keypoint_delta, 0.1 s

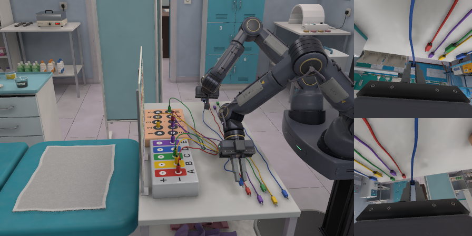R 145 603 1512, -6 64 76, -100 -5 -3, 11. L 208 602 835, 7 65 -76, 99 4 13, 11. Base. Camera 672, 0 43 90, 100 -1 0

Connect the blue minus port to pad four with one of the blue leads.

R477449494491529469513528474 L481448507486529529508528528 B500500500
